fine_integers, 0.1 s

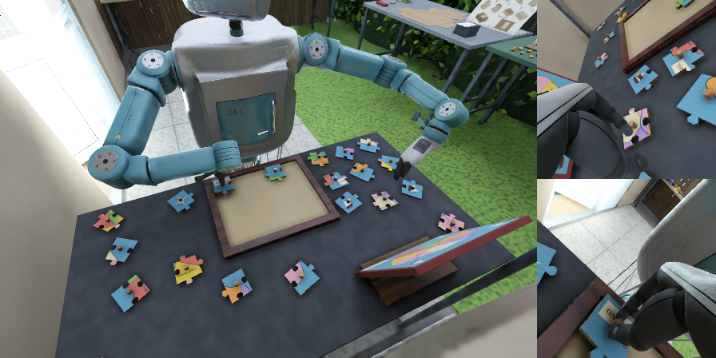R 273 -138 53, 0 0 -100, -100 -10 0, 1, tips 16 34 125, 16 57 126, 6 44 68. L 455 436 77, 1 -1 -100, -38 93 -1, 16, tips 15 -25 124, 15 -68 125, 6 -43 74. Base. Camera 848 -146 677, -64 20 -75, 30 95 -1
27342,-13757,5315,23278,-21092,63,126,1604,3418,12488,1618,5706,12614,636,4382,6815,45507,43578,7723,-6022,30801,-208,1575,1490,-2496,12381,1529,-6836,12535,630,-4305,7387,0,0,0

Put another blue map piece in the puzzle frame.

27349,-13763,5304,23273,-21091,64,0,1686,3922,12371,1678,5137,12404,627,4369,6873,47718,48083,6223,-8279,30236,-15,1562,1495,-2496,12382,1509,-6876,12526,625,-4318,7413,-4,22,-1
